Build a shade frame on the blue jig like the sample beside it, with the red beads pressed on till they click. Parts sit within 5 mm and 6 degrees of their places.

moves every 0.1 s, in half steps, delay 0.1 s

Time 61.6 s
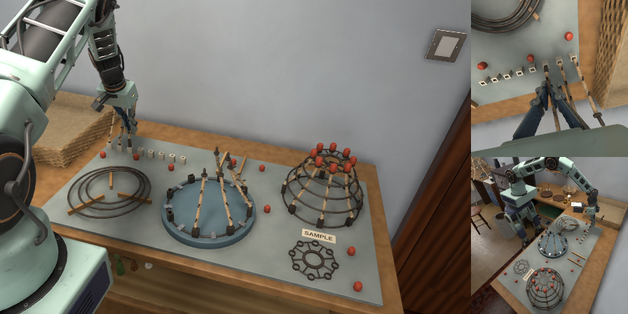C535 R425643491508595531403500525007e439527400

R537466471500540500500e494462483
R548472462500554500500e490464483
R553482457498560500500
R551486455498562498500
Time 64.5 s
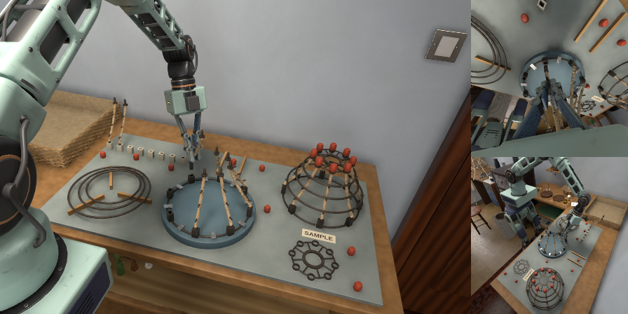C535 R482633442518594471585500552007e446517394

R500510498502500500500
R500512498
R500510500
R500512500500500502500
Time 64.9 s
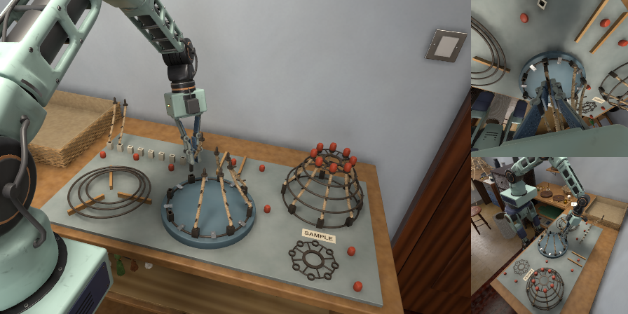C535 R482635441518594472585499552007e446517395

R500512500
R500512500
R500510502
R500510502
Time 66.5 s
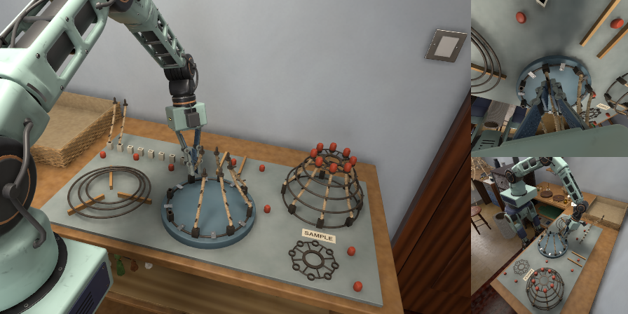C535 R482645441518594472585500552007e447523398

hold
R500500500500500500500
hold
hold
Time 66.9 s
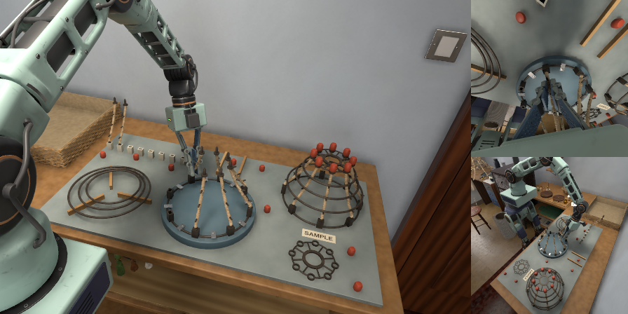C535 R482645441518594472585500552007e447524398

hold
R500502502500500500516
hold
R500500500
hold
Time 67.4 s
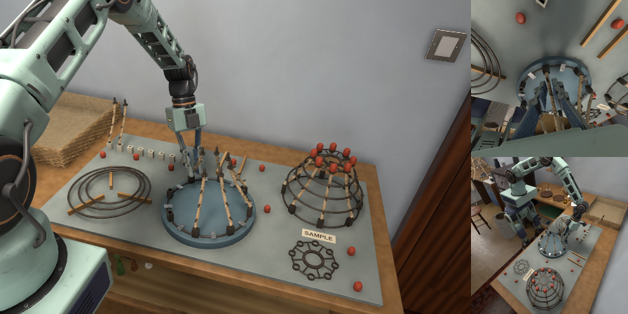C535 R482646442518594472585500552023e447524398

R500498500
R499488504
R495478509
R491472511502496500500
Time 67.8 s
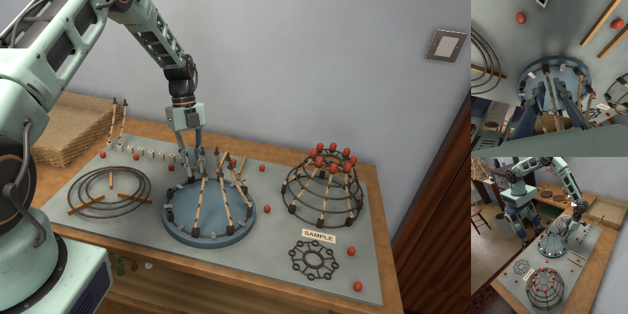C535 R482645442518594472585500552023e447523398

R486472516500492500500
R475480525500478500500
R464492535500460500500
R451496543500446500500
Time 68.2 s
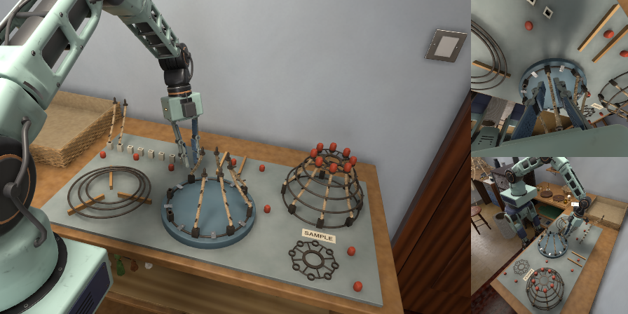C535 R479639446520594474581499559023e444521397

R443498546500438500500
R440500548500436500500
R439500546500436500500
R441498546502436502500
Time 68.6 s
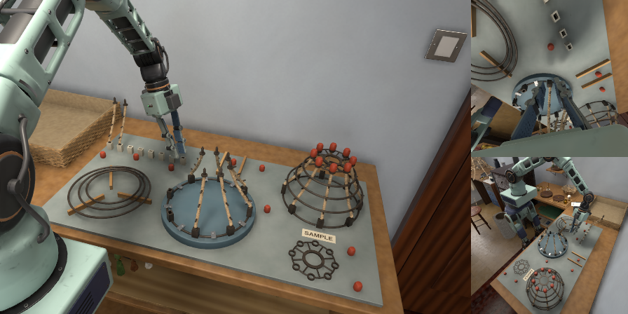C535 R465638457530594486542500591023e434519397

R437498544502434502500
R437498542500436500500e485492496
R437498542500436500500
R439496544500436502500
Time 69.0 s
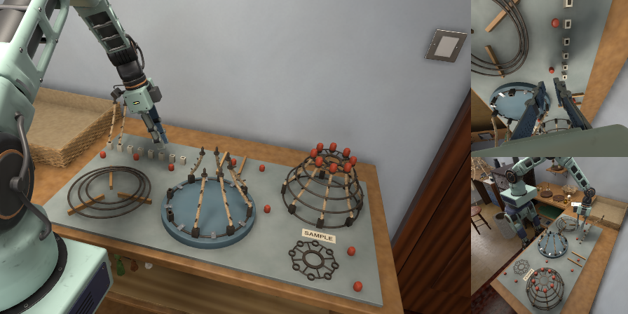C535 R453638465533594500500500600023e431518396

R437496542500436502500
R437498540500436500500
R434498539500436500500
R432498539500436500500
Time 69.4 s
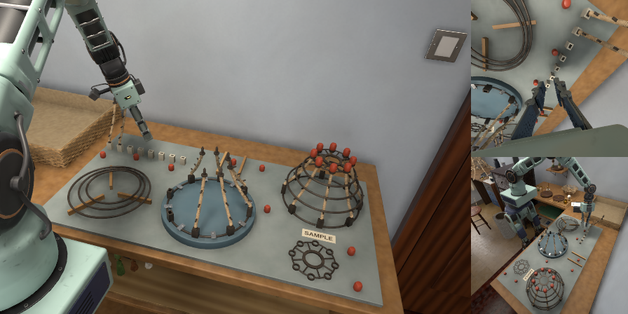C535 R440637475529595515452500588023e429517396

R434500539500436502500
R434504539500436502500
R438506538500438500500
R444516535500446500500
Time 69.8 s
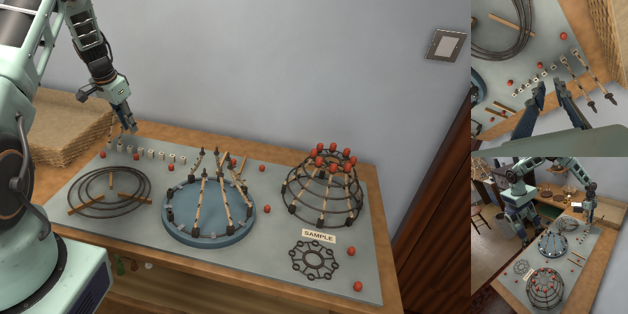C535 R425638483518595526416501554023e430519397

R456526534500456502500
R475540529500474502500
R493548523502490502500
R500546514
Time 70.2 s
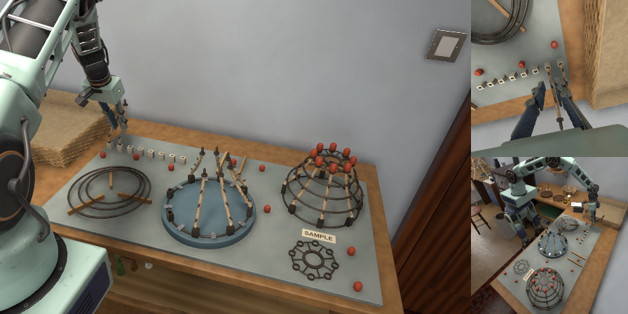C535 R416643490509595530403501525023e432528400

R503534510
R501520508e505522507
R501514504500500500500
hold
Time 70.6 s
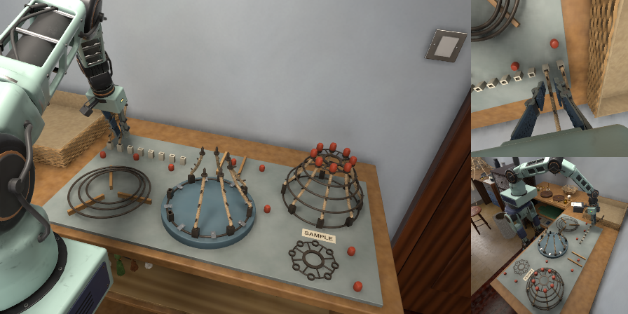C535 R415651493508595530403500524023e432535403

hold
hold
R500502500
R498504500500500500477
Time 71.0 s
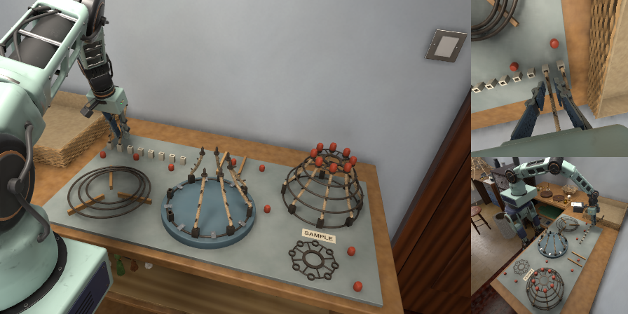C535 R416652493508595531403500524023e433536403

R498502500
hold
hold
hold
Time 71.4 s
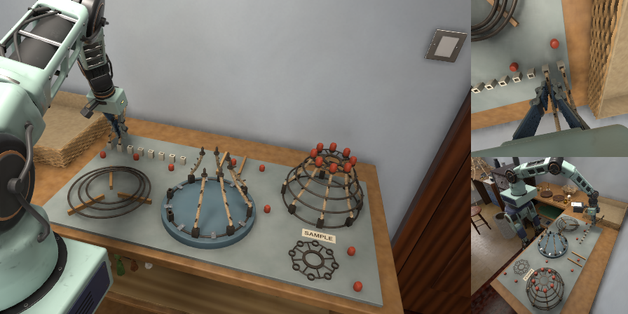C535 R416652493508595530403501524007e433536403

hold
R498498500
R498486502
R498472502
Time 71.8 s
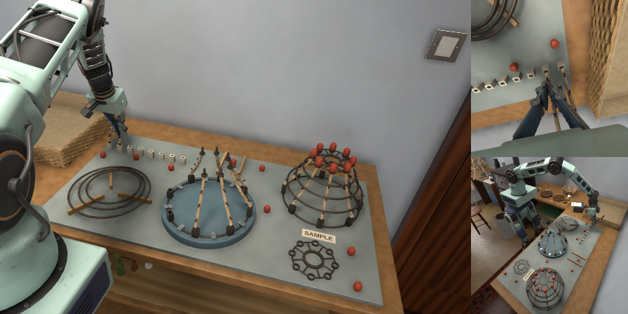C535 R416652493508595530403501524007e432536403

R500458502
R502448498
R516448480500506500500
R533456456500512500500
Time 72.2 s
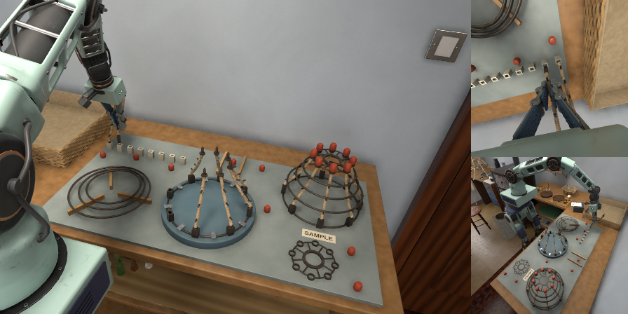C535 R416642493508595531403500524007e433530401

R548464433500518500500
R558472416500522500500
R565480405498524498500
R566484403498526498500
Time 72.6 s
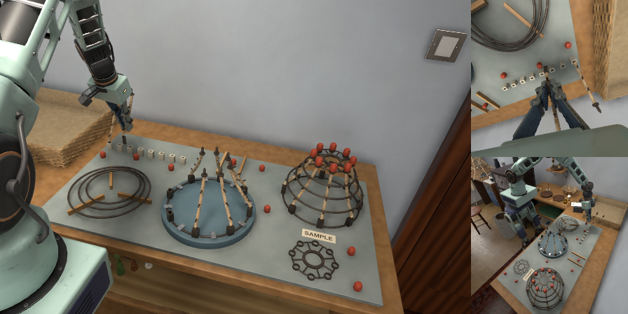C535 R427635477512594531407500538007e435513394

R565486405498526498500
R566488403500526498500e502446455
R567490405500526498500e502452455
R568490403498526500500e496456456
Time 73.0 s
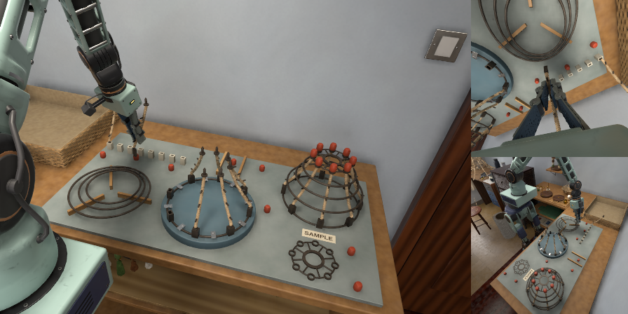C535 R443632453519594528418500557007e435497381

R566490403498526500500e493460459
R565490405500526498500e493466461
R564492403500526498500e491470463
R566494401498526498500e492474467
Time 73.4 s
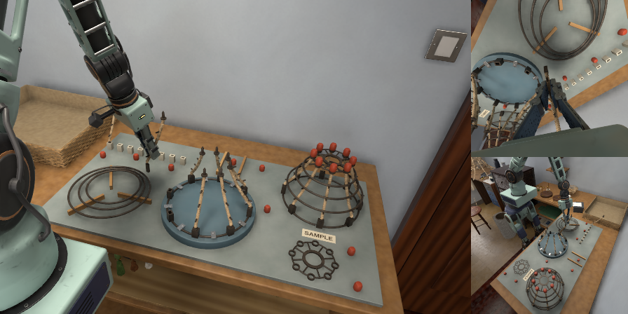C535 R458630432524594524431499572007e433488371

R565494405498526498500
R563498409498524498500
R553502423500520498500
R541508440500516500500
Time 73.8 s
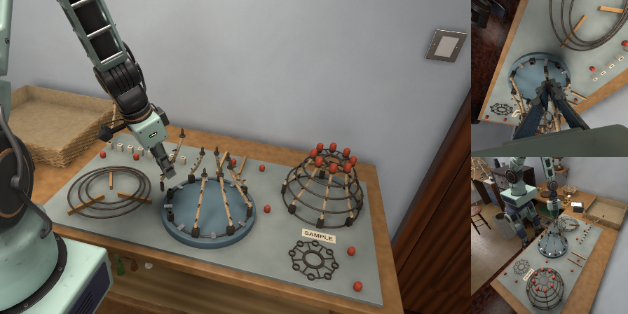C535 R470629414528594520443500582007e432485367

R522516467498510500500
R508524487498504498500
R502520500
R500510502
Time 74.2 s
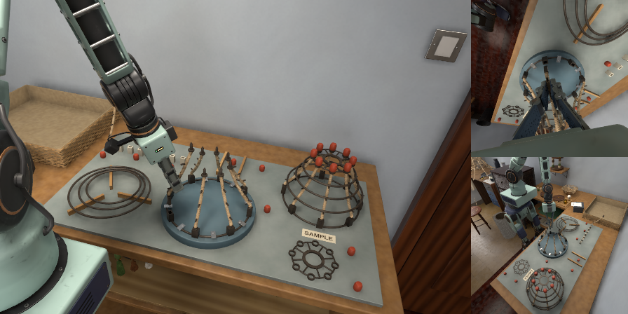C535 R474633408529594518448500585007e429487369

R500504500
hold
hold
hold
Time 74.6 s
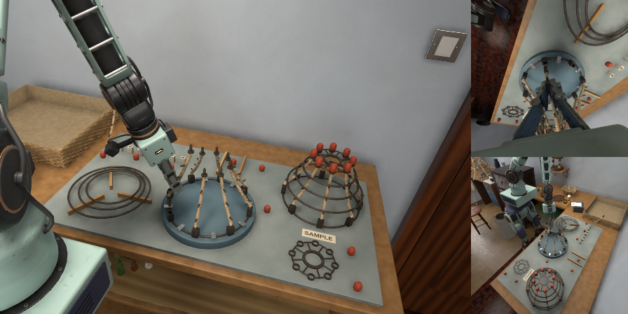C535 R474634408530594518448500585007e427488371

hold
R500506500
R500510500500500502500
R502510500
R502510500
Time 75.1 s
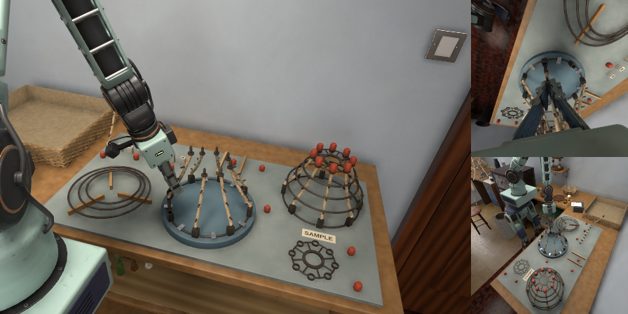C535 R474635408529594518448500585007e427489372

R500512500
R498512500
R500510500
R500510500
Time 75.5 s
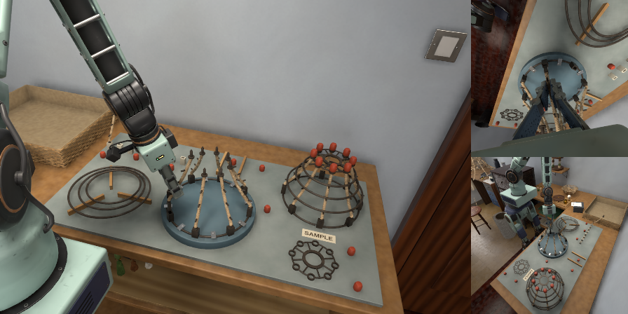C535 R474638408529594518448500585007e426491375

R500512500
R500512500
R500510498
R500510498
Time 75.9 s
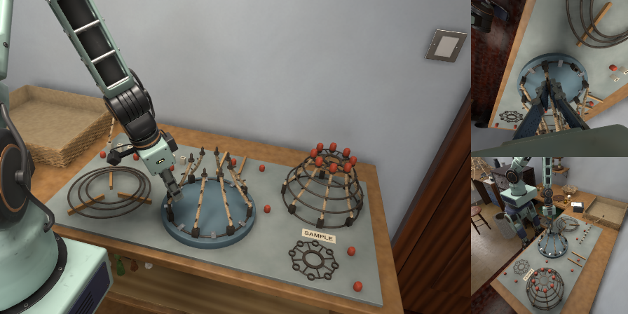C535 R474641408529594518448500585007e424494378

R500512500
R498512500
R500512500
R500510500
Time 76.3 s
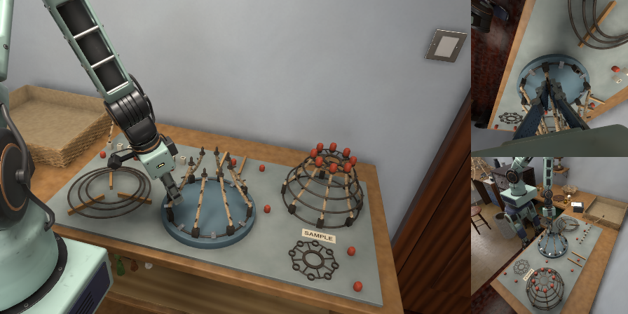C535 R474643408529594518448500585007e422497380

R500512500
R498512500
R498512500
R498508500
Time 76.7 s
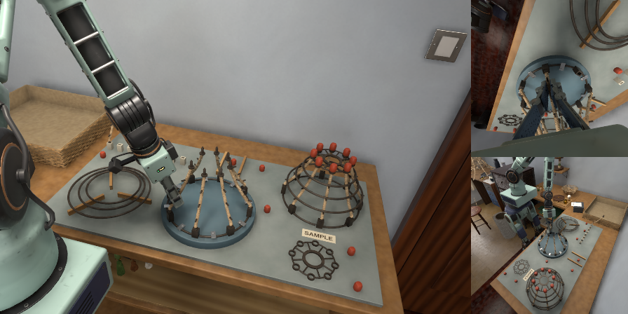C535 R474645408529594518448500585007e420499382

hold
hold
hold
R500500500500500502516
hold
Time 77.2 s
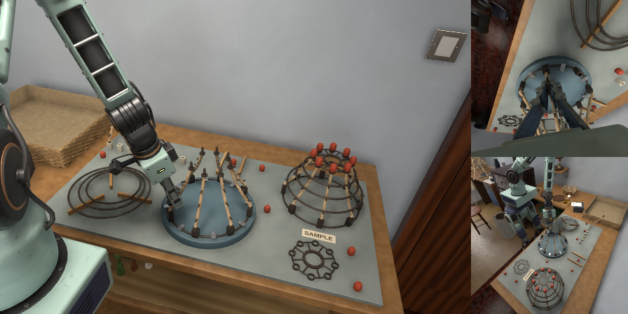C535 R474646408529594518448500585007e420500383

R500500500
hold
R498494498
R496482497
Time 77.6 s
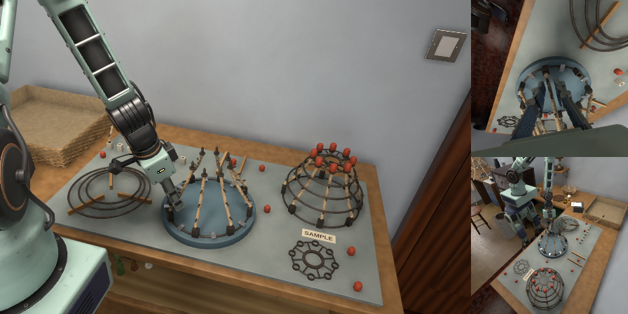C535 R474646408528594518448499585023e421500382

R489462493
R481440490
R467424496500496500500
R451414510500492500500
